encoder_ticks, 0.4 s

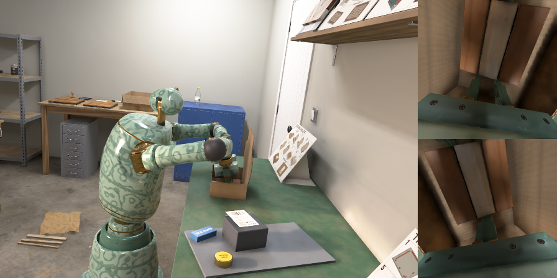R joints 128 23 -105 114 117 -90 27, 500 -53 31, 24 1 -97, 97 1 24, 0. L joints 109 31 -86 119 116 -111 33, 496 86 24, 24 -3 -97, -97 0 -24, 28. Torso joints 169. Base. Camera 397 -1532 632, -1 97 -24, 99 4 10
3500,2308,857,3350,3379,1022,2354,0,3293,2403,1067,3403,3371,785,2429,28,169,0,0,2048

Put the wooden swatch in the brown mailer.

3490,2307,863,3350,3364,1037,2353,0,3280,2400,1074,3404,3356,799,2419,28,168,0,0,2048
